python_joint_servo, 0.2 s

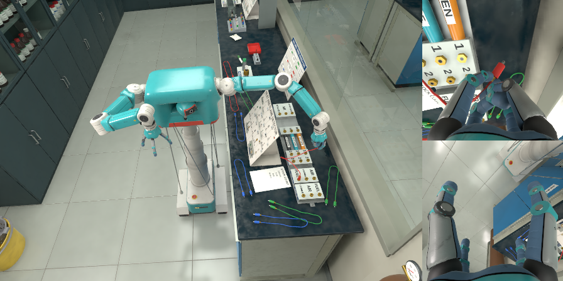R joints 90 43 -52 103 102 -110 -8, 401 -120 1186, 0 0 -100, 0 100 0, 126, tips 0 -73 123, 72 0 123, 0 72 123, -72 0 123. L joints 50 99 -88 61 -60 56 98, 316 779 954, 8 11 -99, -66 75 3, 0, tips 0 -16 98, 8 0 124, 0 16 74, -8 0 124. Torso joints 511. Base. Camera 1345 229 2226, -67 -5 -74, 3 100 -8
right.servo_j([1.568, 0.749, -0.901, 1.797, 1.786, -1.922, -0.144])
right.gripper.move(0.126)
right.move_thumb(0.000, -0.073, 0.123)
right.move_index(0.072, 0.000, 0.123)
right.move_middle(0.000, 0.072, 0.123)
right.move_ring(-0.072, 0.000, 0.123)
left.servo_j([0.875, 1.731, -1.533, 1.069, -1.051, 0.972, 1.708])
left.gripper.move(0.000)
left.move_thumb(0.000, -0.016, 0.098)
left.move_index(0.008, 0.000, 0.124)
left.move_middle(0.000, 0.016, 0.074)
left.move_ring(-0.008, 0.000, 0.124)
torso.move(0.511)
base.move(0.000, 0.000, 0.000)

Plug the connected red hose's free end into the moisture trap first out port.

left.servo_j([0.783, 1.732, -1.476, 0.974, -0.699, 0.986, 1.582])
left.move_thumb(0.000, -0.023, 0.085)
left.move_index(-0.002, 0.000, 0.119)
left.move_middle(0.000, 0.018, 0.079)
left.move_ring(0.002, 0.000, 0.119)
